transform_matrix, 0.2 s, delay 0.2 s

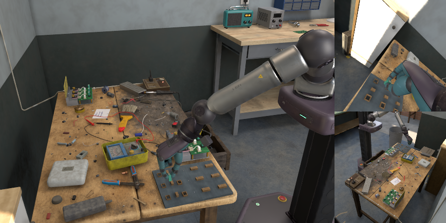R 664 130 90, 0 0 -100, 100 -1 0, 0, tips 15 38 124, 17 57 126, 6 45 62, -10 42 56, -22 42 51. Base. Camera 860 867 714, -22 -86 -46, -97 25 -1
matrix: 0.005 1.000 0.003 0.664 1.000 -0.005 0.003 0.130 0.003 0.003 -1.000 0.090; gripper: 0.000; thumb: 0.015 0.038 0.124; index: 0.017 0.057 0.126; middle: 0.006 0.045 0.062; ring: -0.010 0.042 0.056; little: -0.022 0.042 0.051
base: 0.000 0.000 0.000

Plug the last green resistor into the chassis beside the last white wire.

matrix: 0.027 1.000 0.013 0.605 1.000 -0.027 0.008 0.038 0.008 0.013 -1.000 0.123; thumb: 0.017 0.048 0.121; index: 0.017 0.048 0.122; ring: -0.011 0.043 0.055; little: -0.021 0.041 0.051
